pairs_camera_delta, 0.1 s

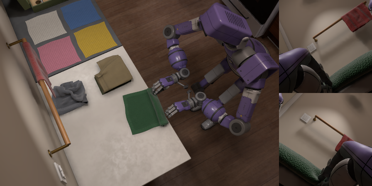R 101 -2 1771, -70 62 35, -52 -11 -85, 4, tips 17 32 125, 21 51 126, 4 52 126, -13 49 122. L 172 124 1709, -73 56 38, 52 11 84, 0, tips 15 -42 124, 21 -53 125, 4 -50 125, -13 -51 121. Base. Camera 2415, 0 -44 -90

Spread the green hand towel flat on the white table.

R: position x=-2 y=+0 z=-2 rotation rx=+2.9 ry=+5.0 rz=-2.4 grip=-4 thumb thumb_x=+0 thumb_y=+20 thumb_z=-6 index index_x=-1 index_y=-12 index_z=-4 middle middle_x=+0 middle_y=-6 middle_z=-3 ring ring_x=+1 ring_y=-2 ring_z=-1 | L: position x=-1 y=+0 z=-2 rotation rx=+2.9 ry=+5.0 rz=-2.4 thumb thumb_x=+0 thumb_y=-3 thumb_z=-1 index index_x=+0 index_y=+3 index_z=-1 middle middle_x=+0 middle_y=+1 middle_z=+0 ring ring_x=+0 ring_y=+0 ring_z=+0 | base forward=+0 left=+0 turn_left=+0.0
